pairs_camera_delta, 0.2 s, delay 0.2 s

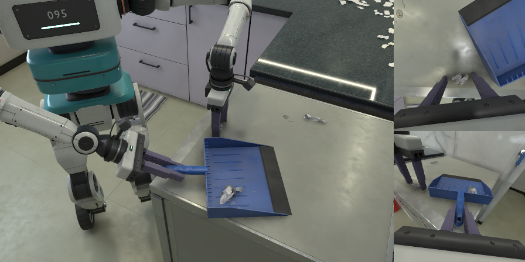R -48 113 882, 86 36 37, 3 69 -72, 22. L 74 -14 1049, 2 72 69, -32 66 -68, 76. Camera 728, -2 -72 -69

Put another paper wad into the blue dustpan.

R: position x=+0 y=+0 z=+0 rotation rx=+0.1 ry=+0.0 rz=+0.0 grip=-22 | L: position x=-1 y=+0 z=+1 rotation rx=-0.5 ry=+0.0 rz=+0.0 grip=-39
